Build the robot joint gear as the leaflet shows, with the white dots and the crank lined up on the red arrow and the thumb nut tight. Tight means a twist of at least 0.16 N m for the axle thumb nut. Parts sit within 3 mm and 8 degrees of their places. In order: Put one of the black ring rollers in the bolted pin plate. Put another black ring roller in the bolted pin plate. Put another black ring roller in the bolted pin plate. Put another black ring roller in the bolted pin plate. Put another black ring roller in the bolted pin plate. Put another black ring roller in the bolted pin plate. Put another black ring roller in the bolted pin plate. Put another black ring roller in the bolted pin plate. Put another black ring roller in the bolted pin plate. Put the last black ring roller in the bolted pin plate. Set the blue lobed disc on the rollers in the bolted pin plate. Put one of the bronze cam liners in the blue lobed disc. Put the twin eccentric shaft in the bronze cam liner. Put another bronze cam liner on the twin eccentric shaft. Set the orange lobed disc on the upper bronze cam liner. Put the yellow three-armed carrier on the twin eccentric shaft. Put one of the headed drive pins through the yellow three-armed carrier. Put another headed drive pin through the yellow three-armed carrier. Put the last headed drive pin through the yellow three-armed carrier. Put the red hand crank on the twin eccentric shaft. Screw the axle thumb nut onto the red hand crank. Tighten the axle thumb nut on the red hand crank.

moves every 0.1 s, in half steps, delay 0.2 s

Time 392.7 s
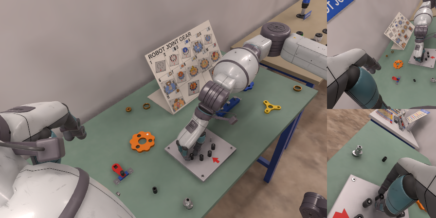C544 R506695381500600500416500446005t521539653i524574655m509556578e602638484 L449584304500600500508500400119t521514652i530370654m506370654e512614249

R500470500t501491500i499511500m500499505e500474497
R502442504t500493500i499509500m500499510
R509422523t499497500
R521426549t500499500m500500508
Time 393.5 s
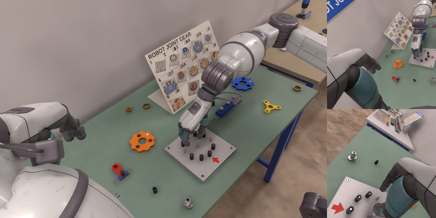C544 R511678394499600500415499447020t521530653i523586655m509554591e616630492 L449585304500600500508500400119t521514652i530370654m506370654e512614249

R552520625501506498500e605528546
R550518623501504498500e607520540
R552520625500504497500e609518535
R552516625498504499500e606518526
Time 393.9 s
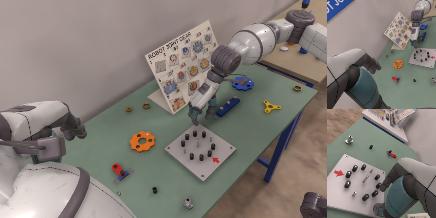C544 R522682420499600500413499450020t521530653i523586655m508554593e639636503 L449585304500600500508500400119t521514652i530370654m506370654e512615249

R552520625500506497500e598520520
R550522618501506498500e591518513
R536532588
R522540555
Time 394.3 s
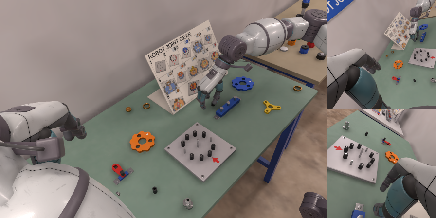C544 R533686447500600499411500454020t521530653i523586655m508555593e661640507 L449584304500600500508500400119t521514652i530370654m506370654e512614249

R508530525
R502512507
hold
hold
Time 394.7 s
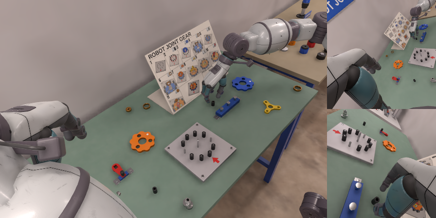C544 R537692457500600499411500454020t521530653i523586655m508555593e666643508 L449585304500600500508500400119t521514652i530370654m506370654e512614249

hold
hold
R500512500500502500500t500503500i500496500
R502524501t500505500i501494500
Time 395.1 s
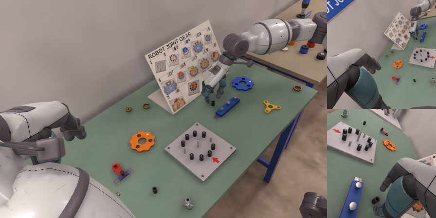C544 R537692457500600500411500454020t521530653i523586655m508555593e666643508 L449584304500600500508500400119t521514652i530370654m506370654e512614249

R502530501i501494500
R499526502t500504500i501494500
R500516500t500504500i500494500
R500506500i500494500
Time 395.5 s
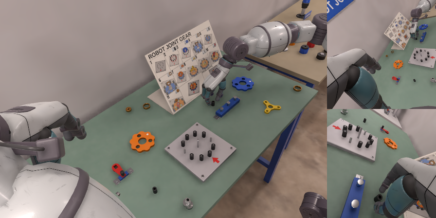C544 R537697457500600500411500455012t522535653i524579655m508555593e667645508 L449584304500600500508500400119t521514652i530370654m506370654e512614249

Rt500504500i501494500
Rt500504500i501494500
Rt500504500i501494500
R498496499t500501500i500497499
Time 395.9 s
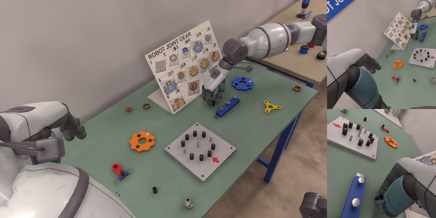C544 R537698457500600500411500455005t522539653i524573655m508555593e667646508 L449584304500600500508500400119t521514652i530370654m506370654e512614249

R493478486t500505499i501495498m500500498e486484498
R483460467t500509497i501492496m500499496e469478497
R461460431500498500500t501510497i502491497e441480495
R445474401500496500500t501510497i501490497m500500496e407480487
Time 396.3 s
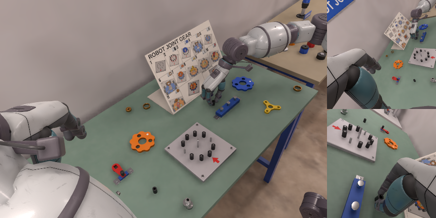C544 R536694454500600500411500455003t521539653i524571655m508555591e664643508 L449584304500600500508500400119t521514652i530370654m506370654e512614249

R435482385500494500500m500500496e389482480
R434482382502494501500t501506499i501493498m500500496e388482474
R436482381502494501500t501505499i501494498m500500496e388482469
R436480381t501506499i501493498m500500496e384480460
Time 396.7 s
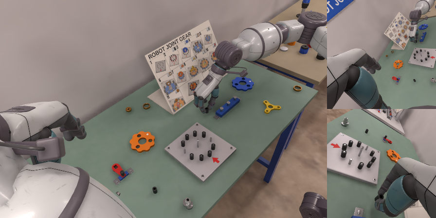C544 R523689431501600500412501452002t521540653i524571655m508554586e643639504 L449585304500600500508500400119t521514652i530370654m506370654e512614249

R437484382500496500500t501508498i501492498m500500496e385484453
R434482382499494502500t501509498i501491498m500500496e392480448
R435482385499494502500t501508498i501492498m500501497e394482442
R441488390499494502500t501509498i501491497e404484440
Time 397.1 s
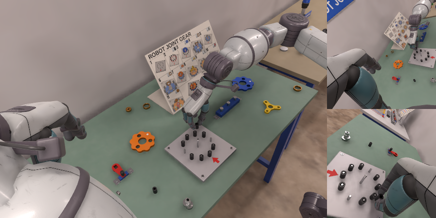C544 R509685406501600500414501449003t522539653i524571655m508554581e618635494 L449584304500600500508500400119t521514652i530370654m506370654e512614249

R458508420t501510497e431502455
R475526455500498503500e462508473
R492530485e487518494
Ri502490497
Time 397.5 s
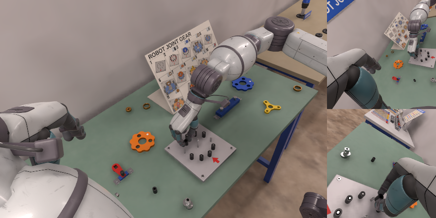C544 R500686388501600500416501446003t522540653i524571655m508555579e603634484 L449585303500600500508500400119t521514652i530370654m506370654e512614249

hold
hold
hold
hold
